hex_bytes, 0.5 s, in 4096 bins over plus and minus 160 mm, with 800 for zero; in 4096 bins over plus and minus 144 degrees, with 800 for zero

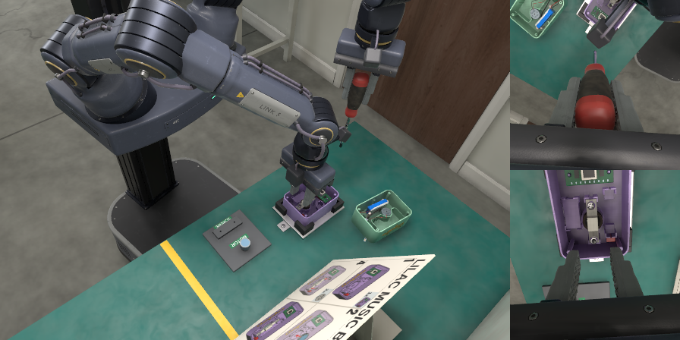R 131 728 519, 0 100 -1, 65 -1 -76, 30. L 218 514 609, 0 100 0, -94 0 34, 29. Base. Camera 1624, 3 78 63, 100 -4 0

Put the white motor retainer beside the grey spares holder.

9078019BC80980280BB958027FA801800800800FF8800800800
